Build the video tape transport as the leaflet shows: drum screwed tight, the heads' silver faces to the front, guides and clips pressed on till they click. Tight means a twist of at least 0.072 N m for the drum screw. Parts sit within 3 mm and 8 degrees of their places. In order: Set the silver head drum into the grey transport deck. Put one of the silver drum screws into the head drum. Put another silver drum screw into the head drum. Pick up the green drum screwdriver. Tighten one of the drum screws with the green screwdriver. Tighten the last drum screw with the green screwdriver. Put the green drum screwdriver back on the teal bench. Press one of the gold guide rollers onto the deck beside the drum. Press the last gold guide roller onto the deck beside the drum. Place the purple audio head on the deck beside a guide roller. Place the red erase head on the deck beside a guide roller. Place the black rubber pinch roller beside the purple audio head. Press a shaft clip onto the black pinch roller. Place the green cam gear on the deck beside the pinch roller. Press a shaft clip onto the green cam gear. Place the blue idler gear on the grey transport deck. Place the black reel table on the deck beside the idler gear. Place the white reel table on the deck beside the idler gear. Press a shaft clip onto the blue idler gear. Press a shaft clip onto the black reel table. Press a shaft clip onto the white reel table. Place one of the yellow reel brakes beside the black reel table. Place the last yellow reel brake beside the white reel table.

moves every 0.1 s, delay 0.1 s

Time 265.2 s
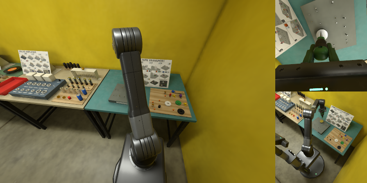C543 R479616431500600500467500405031e489530343 E508543

R501499499500448500500
R501499499500448500500
R500499499500447500500
R500499499500447500500
R501499499500447500500
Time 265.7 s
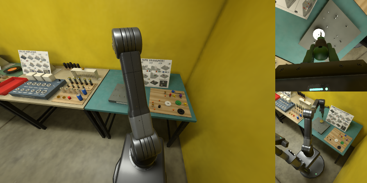C543 R479616431500600500563500422031e489530343 E508543

R501499499500448500500
R501499499500448500500
R501499499500447500500
R501499499500447500500
R500499499500447500500
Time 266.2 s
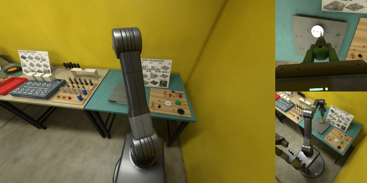C543 R479616431500600500599500511031e489530343 E508543

R500499499500447500500
R500499499500448500500
R501499498500448500500
R501498498500447500500
R500498499500447500500
